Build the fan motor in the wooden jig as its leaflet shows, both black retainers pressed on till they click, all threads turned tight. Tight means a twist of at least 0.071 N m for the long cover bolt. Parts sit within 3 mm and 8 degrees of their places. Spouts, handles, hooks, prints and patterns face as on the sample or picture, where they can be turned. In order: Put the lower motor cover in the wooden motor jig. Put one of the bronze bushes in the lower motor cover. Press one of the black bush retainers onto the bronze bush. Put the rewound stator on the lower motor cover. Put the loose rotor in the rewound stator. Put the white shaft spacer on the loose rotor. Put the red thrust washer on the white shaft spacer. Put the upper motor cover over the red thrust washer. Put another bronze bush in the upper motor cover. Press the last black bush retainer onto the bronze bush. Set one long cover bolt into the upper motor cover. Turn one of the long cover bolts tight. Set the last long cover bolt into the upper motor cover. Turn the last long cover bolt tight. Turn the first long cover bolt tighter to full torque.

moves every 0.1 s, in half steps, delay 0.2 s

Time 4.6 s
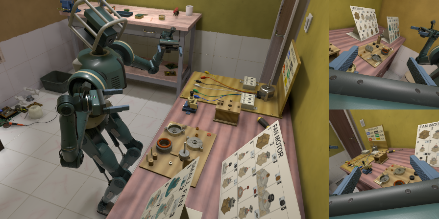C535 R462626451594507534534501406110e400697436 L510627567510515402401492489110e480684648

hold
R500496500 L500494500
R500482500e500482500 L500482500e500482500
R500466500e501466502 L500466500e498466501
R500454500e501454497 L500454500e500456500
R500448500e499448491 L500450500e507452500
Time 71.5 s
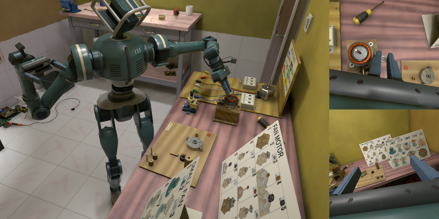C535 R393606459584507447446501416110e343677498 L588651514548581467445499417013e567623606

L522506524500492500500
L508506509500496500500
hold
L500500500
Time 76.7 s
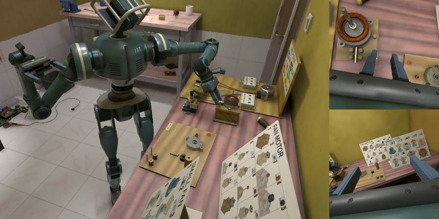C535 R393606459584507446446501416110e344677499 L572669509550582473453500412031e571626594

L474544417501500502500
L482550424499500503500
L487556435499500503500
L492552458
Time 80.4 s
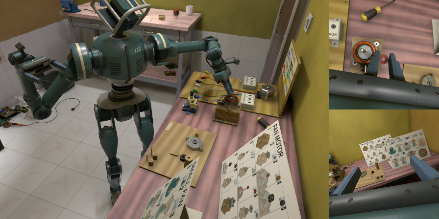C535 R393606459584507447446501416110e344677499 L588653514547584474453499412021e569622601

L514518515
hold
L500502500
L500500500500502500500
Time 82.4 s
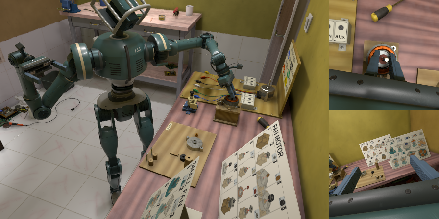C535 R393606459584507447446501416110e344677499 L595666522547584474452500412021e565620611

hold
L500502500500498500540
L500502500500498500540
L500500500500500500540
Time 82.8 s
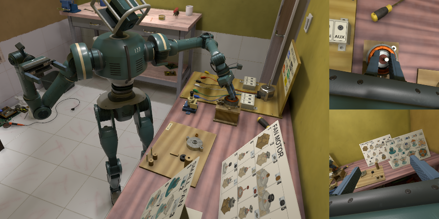C535 R393606459584507447446501416110e344677499 L595666522548584474453500412027e565620611

L500498500500500500540
L500498500500500500540
L500500500500500500536
hold
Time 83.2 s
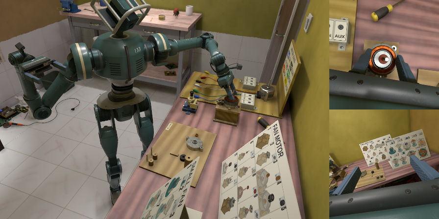C535 R393606459584507447446501416110e344677499 L595666522548584474453500412058e565620611

hold
hold
hold
L498492501
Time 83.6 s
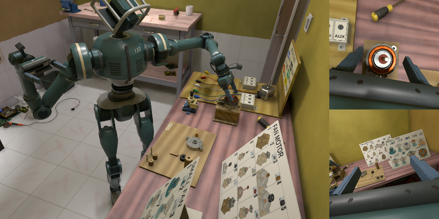C535 R393606459584507447446501416110e344677499 L595666522548584474453500412090e565620611

L497480502
L483468506500502500500
L461458510
L440472495500504500500
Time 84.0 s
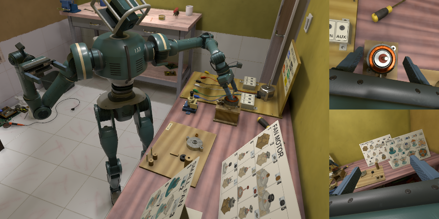C535 R393606459584507446446501416110e344677499 L594663522548584474453500412090e565620611

L429506467500506500500
L424530447500506500500
L424536439500506500500
L427536437500508500500
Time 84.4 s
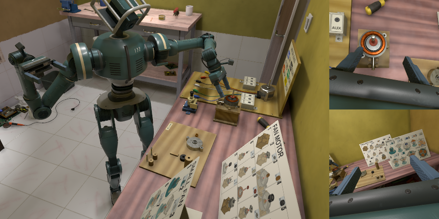C535 R393606459584507446446501416110e344677499 L581660518547584472449500414090e566621609

L430538433500508500500e525522404
L436538429500508500500
L439536422500508500500
L444538422500508500500
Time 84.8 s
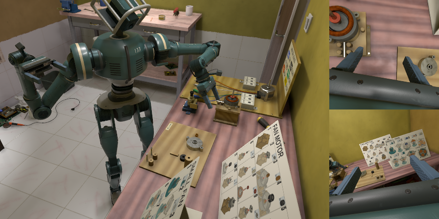C535 R393606459584507446446501416110e344677499 L565669504546584470445500417090e572626591

L447536420500508500500
L450536418500508500500
L454536416500508500500
L457536416500508500500
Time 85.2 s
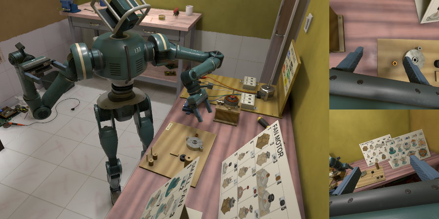C535 R393606459584507446446501416110e344677499 L553677486544584467440500420090e573632568

L459534417497506499500e471518421
L465528430497506499500
L474520448
L487512468500504500500
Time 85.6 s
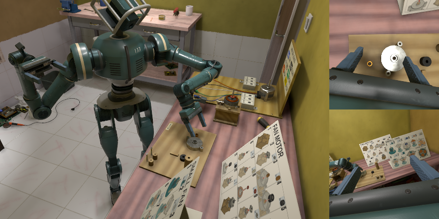C535 R393606459584507446446501416110e344677499 L543685468543583465436500423090e567638548

L493506485
hold
hold
hold
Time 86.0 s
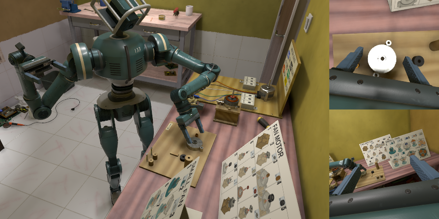C535 R393606459584507446446501416110e344677499 L540687462542583464434500425090e563640541

L502516499500498500500
L502532496
L501540497498498501500
L500536500
L500526500500500500500
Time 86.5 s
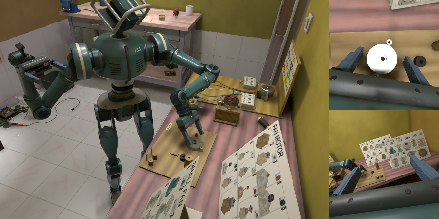C535 R393606459584507447446501416110e344677499 L541692461542583464435500424090e563643541

L500518500
hold
hold
hold
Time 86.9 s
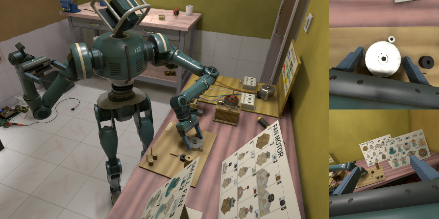C535 R393606459584507447446501416110e344677499 L541697461542583464435500424090e562644541

L500500500500500500482
hold
hold
hold
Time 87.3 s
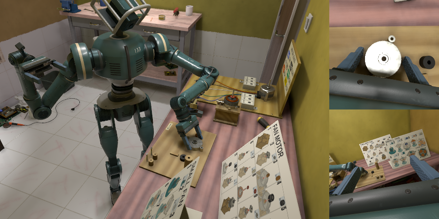C535 R393606459584507447446501416110e344677499 L541697461542583464435500424084e562644541

hold
hold
L500490500
L500472500
L505450504500502500500
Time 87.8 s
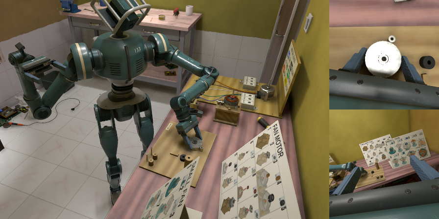C535 R393606459584507447446501416110e344677499 L540697461542583464435500424076e562644541

L513430513500504500500
L525426529500506500500
L543436549500508500500
L555446560500508500500e535462582
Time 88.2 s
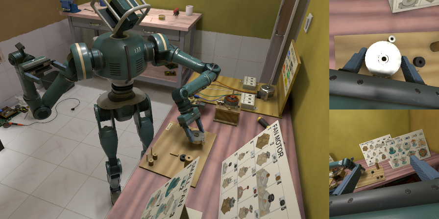C535 R393606459584507447446501416110e344677499 L543685463541583463433500425076e564640542

L559450564500508500500e529460588
L558454565500508500500
L559454567500508500500
L561454566500506500500
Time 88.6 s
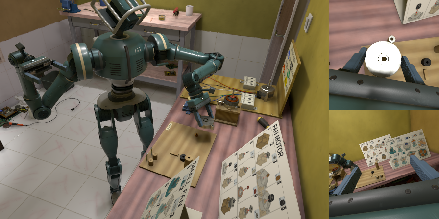C535 R393606459584507447446502416110e344677499 L554673476539583460429500430076e571632559

L559456564502506499500
L559456564502508499500
L559454564500508500500
L561452566500508500500
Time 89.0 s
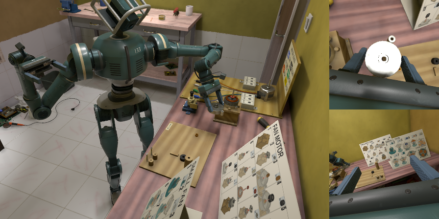C535 R393606459584507447446501416110e344677499 L568663491537583459425500434076e573626581

L558456565500508500500
L559458567500508500500
L561458566500506500500
L559476564500506500500
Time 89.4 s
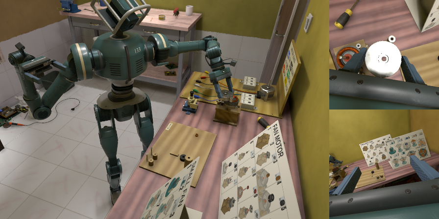C535 R393606459584507447446501416110e344677499 L581652506534583456421500439076e569622601

L553506558
L538530542
L520538520
L506530506
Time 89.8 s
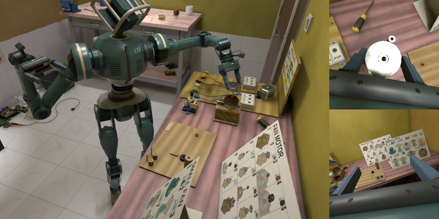C535 R393606459584507447446501416110e344677499 L593650520532583455419499442076e562620615

L500514500
hold
L500500500
hold
